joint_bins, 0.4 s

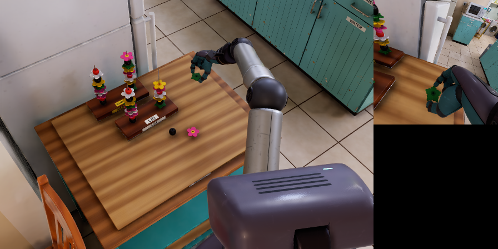R joints 42 63 11 51 37 49 -48, 693 -295 82, 5 37 -93, 100 -6 3, 24, tips 15 19 124, 15 72 125, 7 44 67, -10 40 59, -21 40 54. Torso joints 665. Base. Camera -91 335 1141, 47 -35 -81, -58 -82 2

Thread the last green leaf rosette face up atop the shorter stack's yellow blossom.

117 93 129 150 124 134 144 24 128 128 128 128 128 128 128 128 126 128 128 127 128 128 127 128 128 128 128
